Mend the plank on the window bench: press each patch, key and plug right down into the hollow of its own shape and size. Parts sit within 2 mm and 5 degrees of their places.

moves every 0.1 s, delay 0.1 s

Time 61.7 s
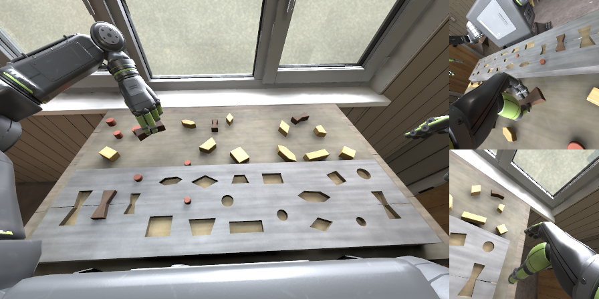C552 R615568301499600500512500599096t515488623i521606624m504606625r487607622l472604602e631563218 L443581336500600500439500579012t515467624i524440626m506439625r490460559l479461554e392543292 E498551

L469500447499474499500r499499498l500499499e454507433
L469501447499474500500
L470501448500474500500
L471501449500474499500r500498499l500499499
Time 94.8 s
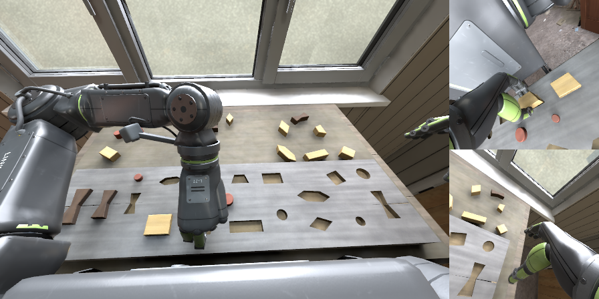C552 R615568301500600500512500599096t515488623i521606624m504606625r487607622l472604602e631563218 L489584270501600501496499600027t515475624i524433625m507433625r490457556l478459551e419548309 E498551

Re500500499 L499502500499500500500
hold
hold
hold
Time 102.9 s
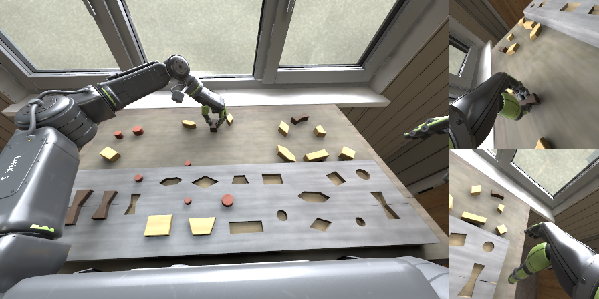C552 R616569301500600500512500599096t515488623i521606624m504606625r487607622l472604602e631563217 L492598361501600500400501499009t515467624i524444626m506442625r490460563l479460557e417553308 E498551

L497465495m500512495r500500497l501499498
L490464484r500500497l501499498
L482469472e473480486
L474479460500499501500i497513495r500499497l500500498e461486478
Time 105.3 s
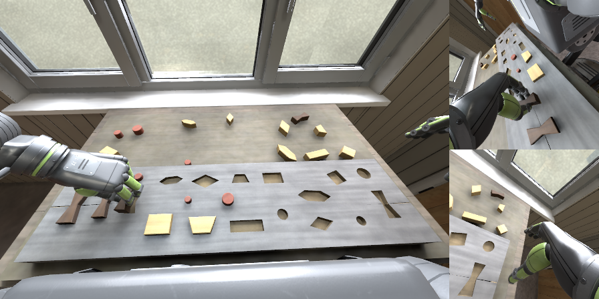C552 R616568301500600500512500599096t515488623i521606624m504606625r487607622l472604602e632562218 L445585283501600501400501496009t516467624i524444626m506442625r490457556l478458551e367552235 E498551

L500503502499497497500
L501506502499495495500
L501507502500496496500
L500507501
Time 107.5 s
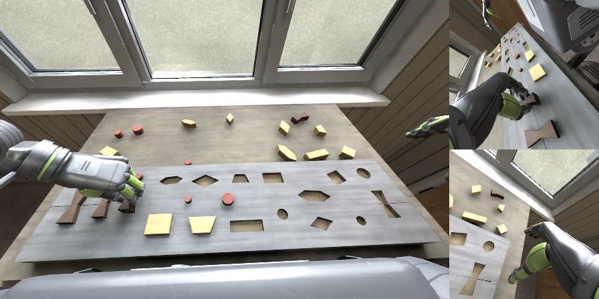C552 R616568301500600500512500599096t515488623i521606624m504606625r487607622l472604602e632562218 L445587284506600500401506491009t516468624i523445626m506443625r490457556l478458551e367552232 E498551

hold
hold
L500501501
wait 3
L499499501500501500500
L498499501501502500500
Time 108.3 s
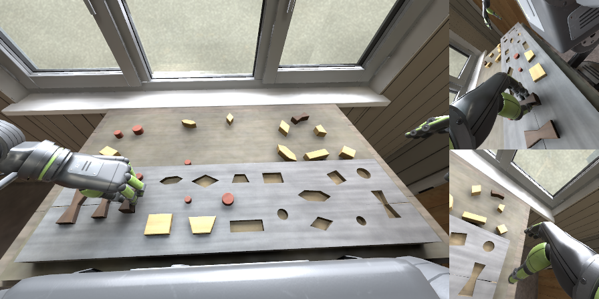C552 R616568301500600500512500599096t515488623i521606624m504606625r487607622l472604602e632562218 L445588284506600500401506491009t516468624i523445626m506443625r490457556l478458551e367552232 E498551

L499502501
L499505501
L500506501
L500506501
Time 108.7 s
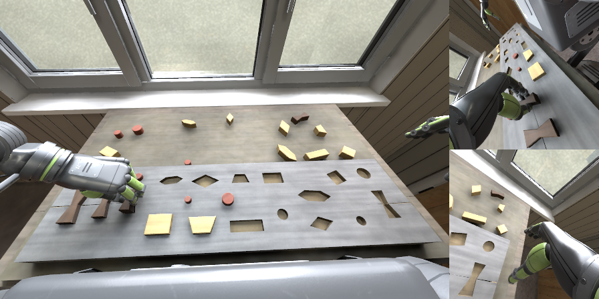C552 R616568301500600500512500599096t515488623i521606624m504606625r487607622l472604602e632562218 L445589284506600501400506493009t516467624i523445626m506443625r490457556l478458551e367552232 E498551

L499507501
L499508501
L499508501
hold
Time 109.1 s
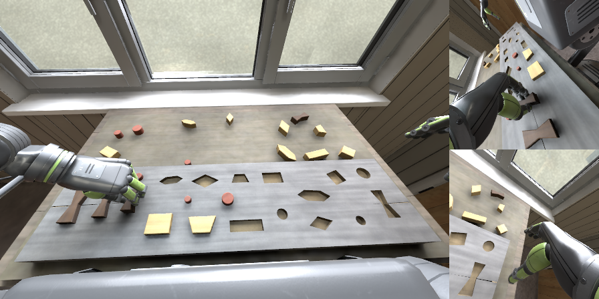C552 R616568301499600500512500599096t515488623i521606624m504606625r487607622l472604602e631562218 L445590284506600502400506492009t516467624i523445626m506443625r490457556l478458551e367552232 E498551

hold
hold
L499503501t501487496i499507497m500506497
L499499501t500501500i500501500m500501500
L499493501t500502500i500498500m500498500
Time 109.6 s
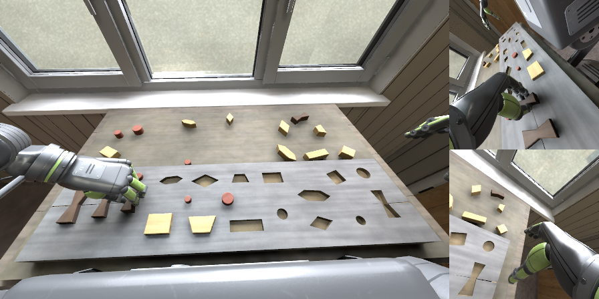C552 R616568301500600500512500599096t515488623i521606624m504606625r487607622l472604602e631562219 L445590284506600501400506493009t516468624i523445626m506443625r490457556l478458551e367552232 E498551

L498488501t500504500i500496500m500496500
L496486500500500502500t500504500i500489500m500495500r500501502l500501501
L494489500499500505500t500502500i500492499r500500504l500502504
L491495501497500507500t500499500i500496499r500501504l500501503
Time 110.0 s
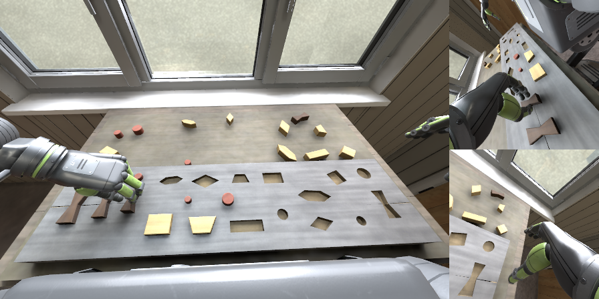C552 R616568301500600500512500599096t515488623i521606624m504606625r487607622l472604602e632562218 L444585284503600501400503493020t516472625i523437626m506438625r490457557l478459552e367552232 E498551

L489500501497500508500r500503504l501501505
L493505501498500506500i501501500r500503504l501501504
L498508500r500501505l501501504
L500510500l500500502
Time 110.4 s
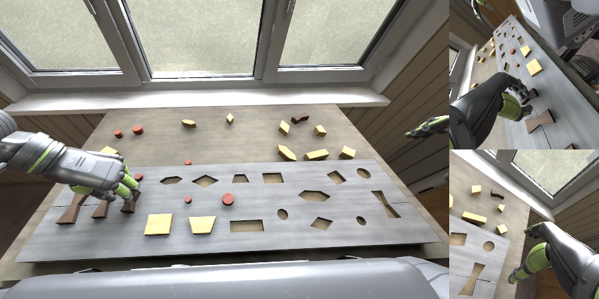C552 R616568301500600500512500599096t515488623i521606624m504606625r487607622l472604602e632562218 L441586284494600498400494492020t516471625i523436625m506437625r490460563l479461558e367551235 E498551

L499514500r500500502
L498517500m500498501r500500501l500500501
L496518500m501497502
L496516500i501495503m501495503
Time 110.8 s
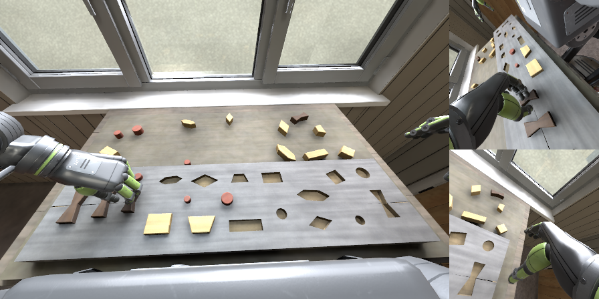C552 R615568301499600500512500599096t515488623i521606624m504606625r487607622l472604602e631562219 L441588284495600498400495492016t516471625i523440623m506439624r490460566l478461559e366552235 E498551

L496514500
Li501493503m501494503
Li501492503m501493503
L495511500t499505500i501485503m500486503
L496497500t499514500i501474503m500475503
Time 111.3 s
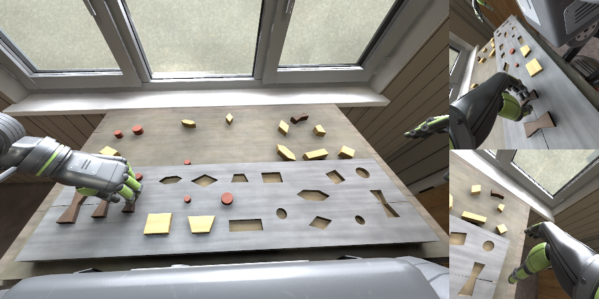C552 R615568301499600500512500599096t515488623i521606624m504606625r487607622l472604602e631562219 L441588284496600498400496492016t516471625i523440624m506439624r490460566l478461560e366552235 E498551

L494482501500500502500i501470502m500472502
L481475505501494498500t500509500i500481499m500480499
L466476508502487495500i499501499m500500499
Re499500499 L457485510502484496500i499509499m500508499e503508463
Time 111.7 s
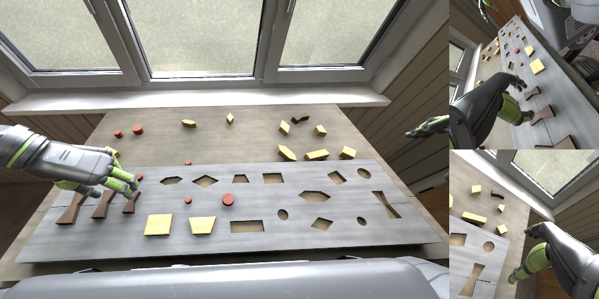C552 R616568301500600500512500599096t515488623i521606624m504606625r487607622l472604602e632562218 L435580285497600499401497486058t515484625i524411626m506411626r490460566l478461560e367551232 E498551

L456494511501484498500m500509500e504509473
L467498510500488500500i500504500m500505500
L479499507499492501500
L491499504500496501500
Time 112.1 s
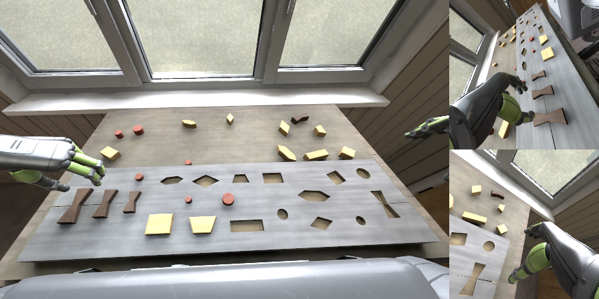C552 R616568301500600500512500599096t515488623i521606624m504606625r487607622l472604602e632563218 L420578289500600500406500466050t515485625i523420625m506421625r490460566l478461560e368555220 E498551

hold
L500500501500500500500
hold
B499500499
B494497492
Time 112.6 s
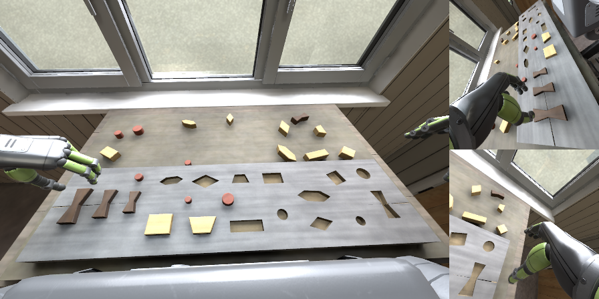C552 R616568301500600500512500599096t515488623i521606624m504606625r487607622l472604602e632563218 L418578289500600500407500464049t515485625i523421626m506421625r490460566l478461560e368555219 E498551

B484491480
B472484466
B462479453
B454475443
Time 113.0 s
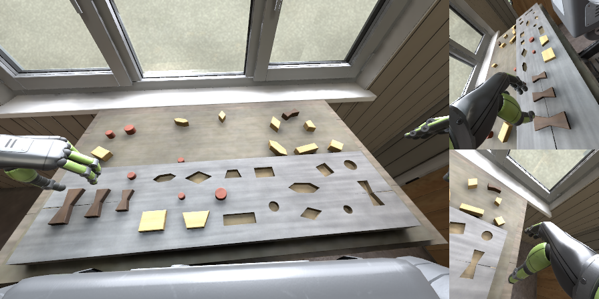C552 R616568301500600500512500599096t515488623i521606624m504606625r487607622l472604602e633563217 L418578289501600499407500464049t515485625i523421626m506421625r490460566l478461560e370555217 E498551

B448473436
B445472433
B445472433
B448473436
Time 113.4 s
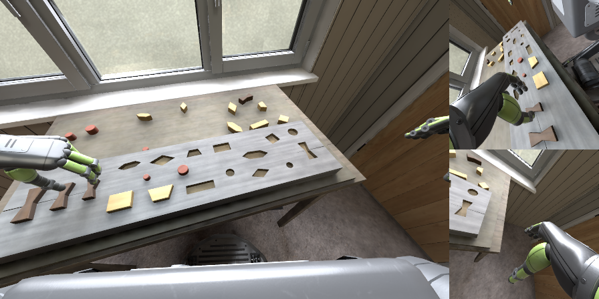C552 R616568301499600500512500599096t515488623i521606624m504606625r487607622l472604602e631563218 L418578289500600500407500464049t515485625i523421626m506421625r490460566l478461560e368555218 E498551

B453476442
B461480452
B470484463
B482490477
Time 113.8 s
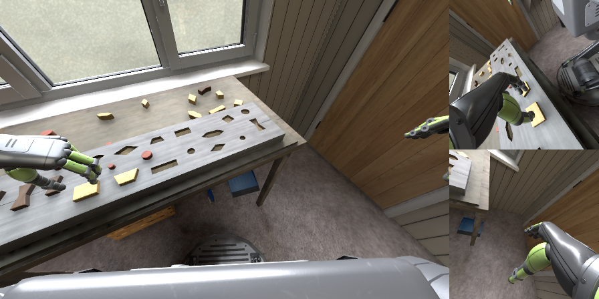C552 R615568301499600501512499599096t515488623i521606624m504606625r487607622l472604602e631563219 L418578290500600500407500464049t515485625i523421626m506421625r490460566l478461560e367555220 E498551

B493496491
hold
hold
hold
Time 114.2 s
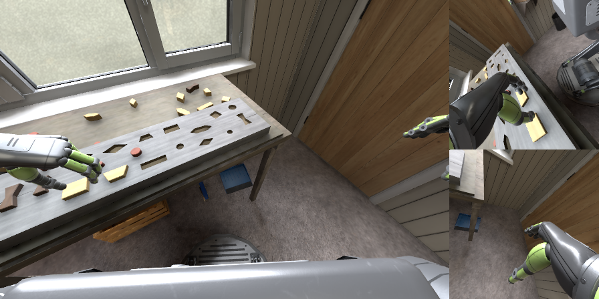C552 R615568302500600500512500599096t515488623i521606624m504606625r487607622l472604602e632563219 L418578290500600500407500464049t515485625i524421626m506421625r490460566l478461560e368555220 E498551

hold
hold
hold
hold
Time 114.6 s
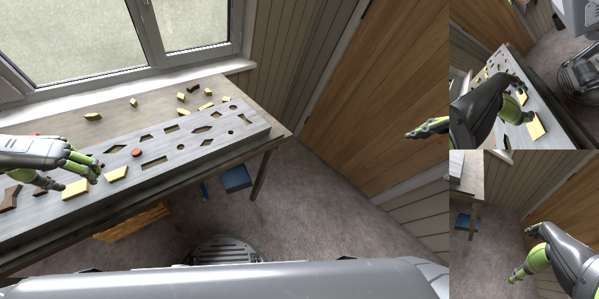C552 R616568301500600500512500599096t515488623i521606624m504606625r487607622l472604602e631563218 L418578289500600500407500464049t515485625i524421626m506421625r490460566l478461560e368555219 E498551

L491500504500497500500
L480500506500493500500
L464501510500487500500
L450501514500481500500
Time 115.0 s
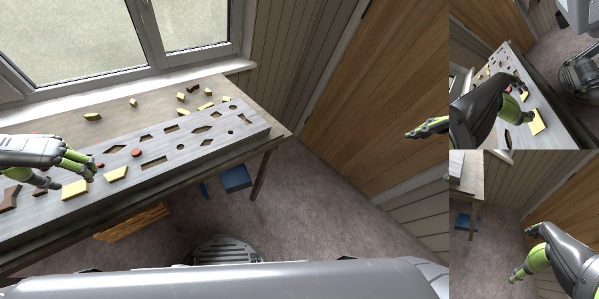C552 R616568301500600500512500599096t515488623i521606624m504606625r487607622l472604602e632563218 L414578290500600500409500459049t515485625i524421626m506421625r490460566l478461560e369555217 E498551

L443501517500478500500
L440501518500478500500
L439501519500478500500e500501501
L440502518500477501500e499501504
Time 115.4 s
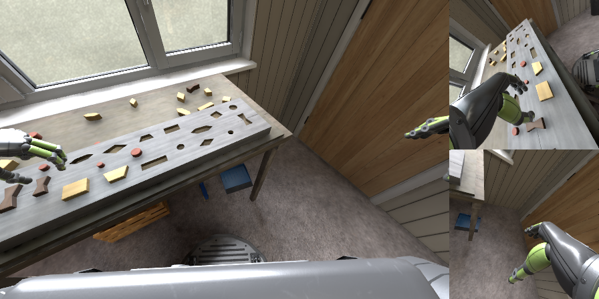C552 R616568301500600500512500599096t515488623i521606624m504606625r487607622l472604602e632563218 L390579297501600500426501433049t515485625i524421626m506421625r490460566l478461560e370555213 E498551

L440502518500477501500e498499508
L439501518500477501500e497497512
L439501519500477501500e496497516
L440501519500477501500
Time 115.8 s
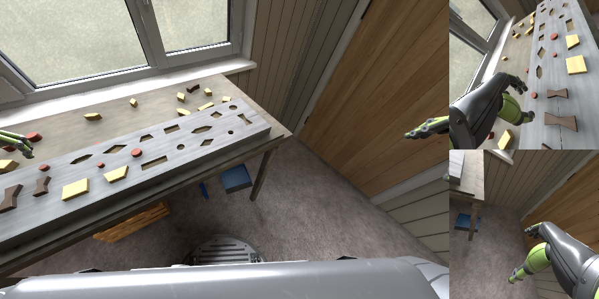C552 R616568301500600500512500599096t515488623i521606624m504606625r487607622l472604602e632563218 L363580304501600500453500412049t515485625i524421626m506421625r490460566l478461560e369555217 E498551

L443502518500478501500
L446504517500479501500
L454510515500482501500
L464515513500486501500
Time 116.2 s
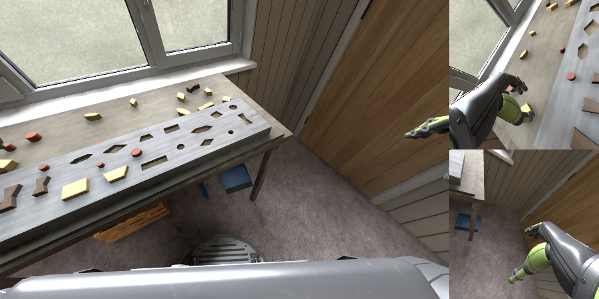C552 R616568301500600500512500599096t515488623i521606624m504606625r487607622l472604602e632563218 L338581311501600500485500401049t515485625i524421626m506421625r490460566l478461560e367552227 E498551

L478517509500492502500
L491516505501496502500
L498511503
R501500500 L500507501
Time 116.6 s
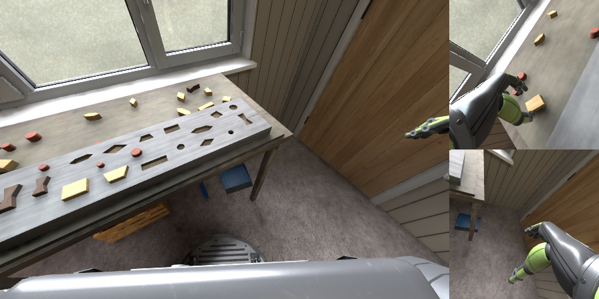C552 R616568301500600500512500599096t515488623i521606624m504606625r487607622l472604602e632563218 L327588314500600500499500400049t515485625i524421626m506421625r490460566l478461560e367552231 E498551

hold
hold
L501500502
hold
L501500501t500496500i500505500m500505500
